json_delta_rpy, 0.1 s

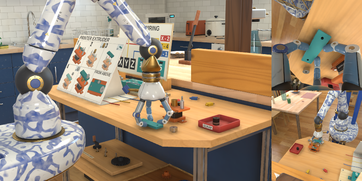R 354 -215 4, -1 0 -100, 99 -16 -1, 38, tips 0 -30 133, 21 14 131, -21 14 131. Base. Camera -508 -945 375, 72 66 -22, 67 -74 -3

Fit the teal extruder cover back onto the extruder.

{"arm": {"position": {"x": -0.4, "y": -0.1, "z": 10.7}, "grip": 0.17}}
